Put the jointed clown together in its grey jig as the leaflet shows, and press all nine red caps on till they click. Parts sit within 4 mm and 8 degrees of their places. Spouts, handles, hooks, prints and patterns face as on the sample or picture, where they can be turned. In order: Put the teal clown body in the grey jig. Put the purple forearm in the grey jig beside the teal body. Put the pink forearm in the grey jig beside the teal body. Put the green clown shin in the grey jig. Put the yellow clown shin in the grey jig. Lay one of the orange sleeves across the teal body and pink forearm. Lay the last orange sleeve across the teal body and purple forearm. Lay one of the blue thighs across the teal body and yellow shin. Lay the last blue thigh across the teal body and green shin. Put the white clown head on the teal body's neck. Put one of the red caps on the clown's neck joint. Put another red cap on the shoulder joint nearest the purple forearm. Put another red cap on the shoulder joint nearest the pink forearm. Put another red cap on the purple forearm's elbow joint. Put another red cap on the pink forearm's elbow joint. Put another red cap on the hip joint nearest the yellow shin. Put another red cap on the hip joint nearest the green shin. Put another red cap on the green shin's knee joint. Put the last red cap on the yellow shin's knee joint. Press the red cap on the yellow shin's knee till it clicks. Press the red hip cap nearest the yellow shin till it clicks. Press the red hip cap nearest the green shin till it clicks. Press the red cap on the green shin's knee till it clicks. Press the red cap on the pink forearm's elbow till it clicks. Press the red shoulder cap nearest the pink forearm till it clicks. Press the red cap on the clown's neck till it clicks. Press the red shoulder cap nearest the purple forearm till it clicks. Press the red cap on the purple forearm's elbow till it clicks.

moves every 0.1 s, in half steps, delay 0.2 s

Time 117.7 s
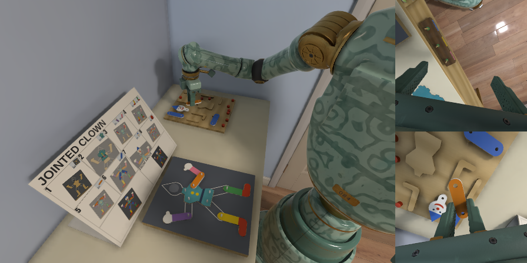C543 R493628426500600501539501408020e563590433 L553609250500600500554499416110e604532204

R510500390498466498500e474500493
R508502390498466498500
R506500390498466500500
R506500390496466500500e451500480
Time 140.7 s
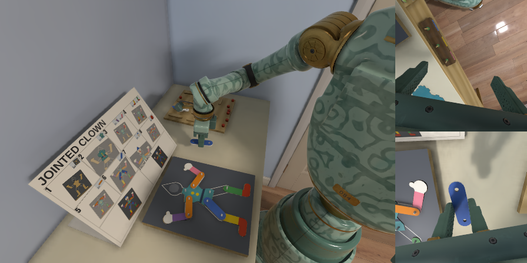C543 R505633371499600501510499599025e551592427 L553609250500600500554499416110e604532204

R535500394496474498500e455524436
R533500394498472500500e458526426
R529502399498472500500e458520428
R524506411498474500500e463512436
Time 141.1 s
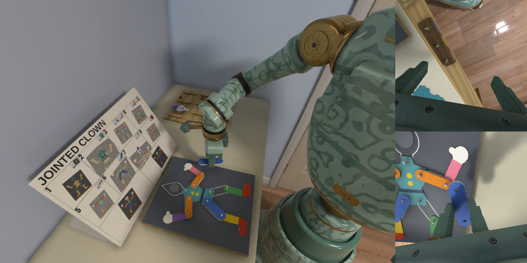C543 R512634349500600500492500600025e541596416 L553609250500600500554499416110e604532204

R517514437498482500500
R512518459498488500500
R507520478
R502518492
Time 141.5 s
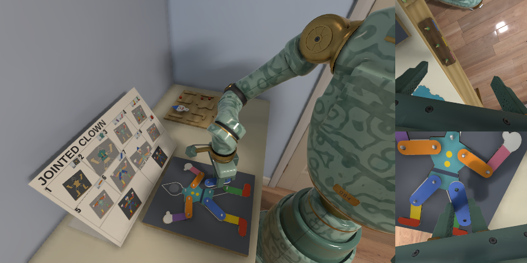C543 R517636333500600499476501597025e534599402 L553609250500600500554499416110e604532204

R502514498
R502510500500498500500
hold
hold
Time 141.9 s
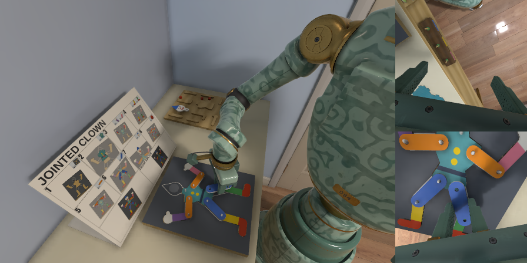C543 R518639331500600499474501597025e537602399 L553609250500600500554499416110e605532204

R500500500
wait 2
R502502500
R502504502
R500506502
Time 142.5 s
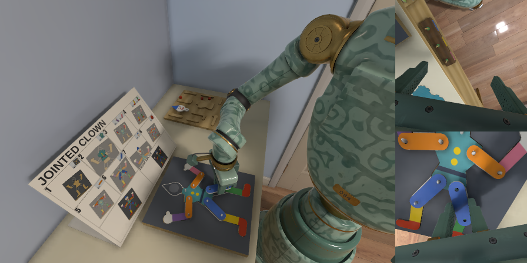C543 R518640331500600499474501596025e537603399 L553609250500600500554500416110e605532204

R500506500
R500506500502500502500
R500508500
R500510500500500500500
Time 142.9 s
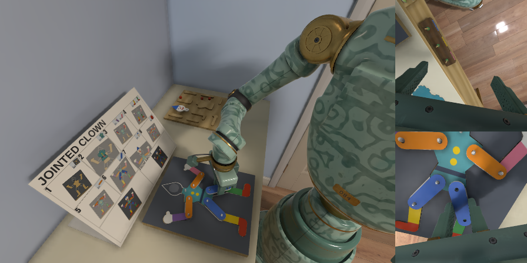C543 R518641331500600499474501597025e538603399 L553609250500600500554500416110e605532204

R502510500
R502508500e512510497
R500506500
hold
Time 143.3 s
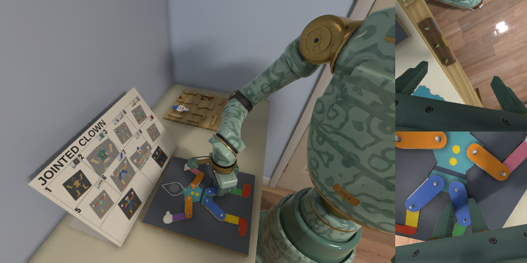C543 R518644331500600499474500597025e539604399 L553609250500600500554500416110e605532204

hold
hold
R502500500500500500507
hold
hold
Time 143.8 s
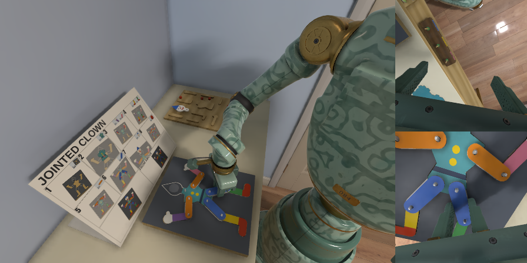C543 R518644331500600500474500597025e541605398 L553609250500600500554500416110e605532204

hold
R500494500
R500484502
R500470502
R500454502
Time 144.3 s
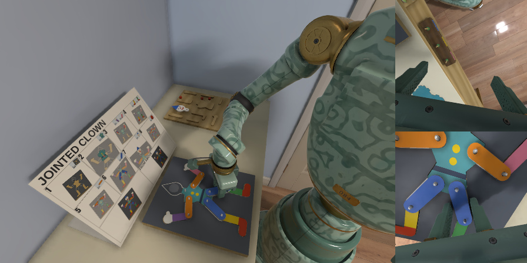C543 R518644331500600500474500597032e540605398 L553609250500600500554500416110e605532204

R498446508500502500500e447454517
R495446520500504500500e448446529
R490452542500506500497e468448544
R483462565500510498500e493454564
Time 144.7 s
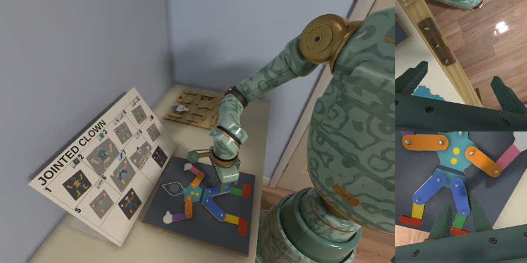C543 R517635332499600499474500597032e533599401 L553609250500600500554500416110e605532204

R476476585500514498500e516456579
R473490595500514500500e532458584
R471498601502516500500e542458584
R471500603502516500500e548458581
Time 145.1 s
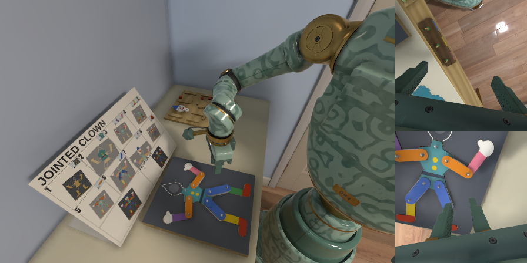C543 R514627344500600499481501598029e531589414 L553609250500600500554500416110e605532204

R471498605502516500500e553460571
R471498605500516500500e557470559
R471500603500516500500e562484545
R471502603502516500500e561500529
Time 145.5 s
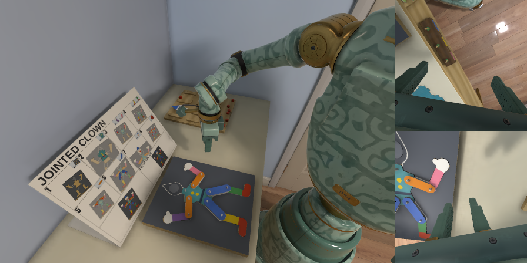C543 R508627366500600499493501600029e541580430 L553609250500600500554500416110e605532204

R471500603502516500500e555508519
R471500605502516500500e549512513
R471500605502516500500e540510506
R471502605502518500500e530508504
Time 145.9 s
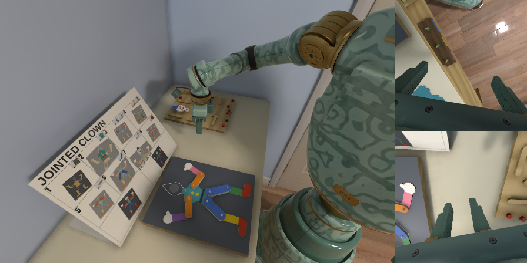C543 R501627388500600499505501600029e554579438 L553609250500600500554500416110e605532204

R473502603502518500500e520508501
R473502603502516500500e512508499
R473504603502516500500e504508496
R473512601502516500500e494510492
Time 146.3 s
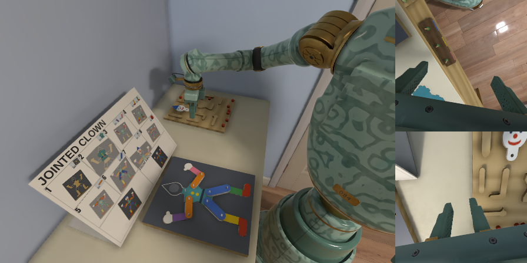C543 R495627410500600499517501599029e560581439 L553609250500600500554500416110e605532204

R475522591502514500500e489514487
R480532573500512500500e487518485
R488538549500510500500
R493540528
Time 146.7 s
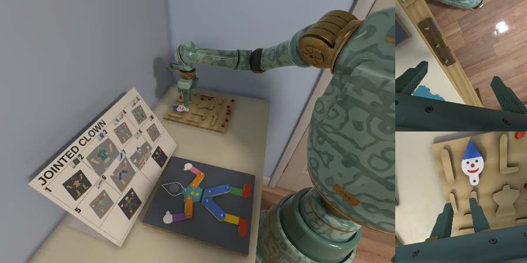C543 R489629432500600500528500596029e560582438 L553609250500600500554500416110e605532204

R497536512502502500500
R500528502
R502516498
hold
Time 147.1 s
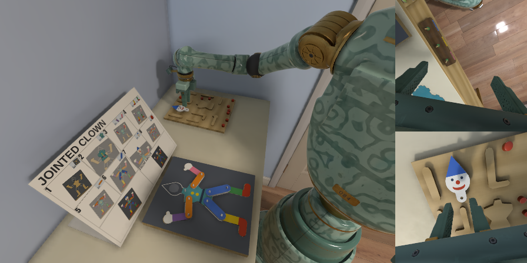C543 R486637439500600500532500595029e558586435 L553609250500600500554500416110e605532204

hold
R500500500
hold
R500502500
R502506500
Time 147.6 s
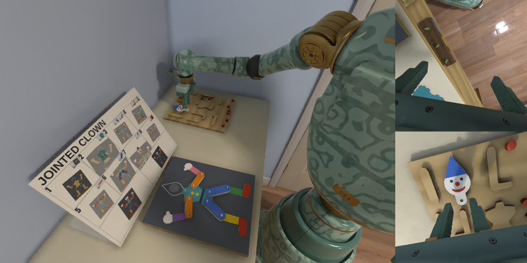C543 R487639439500600500532500595029e558587434 L553609250500600500554500416110e605532204

R502512500
R502518502
R500520502
R500520500
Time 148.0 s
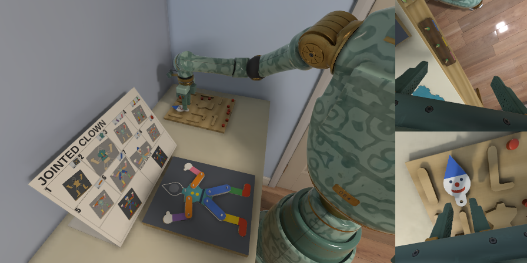C543 R487641439500600500532500595029e559588434 L553609250500600500554500416110e605532204

R502516500
R502510500
R500506500
hold
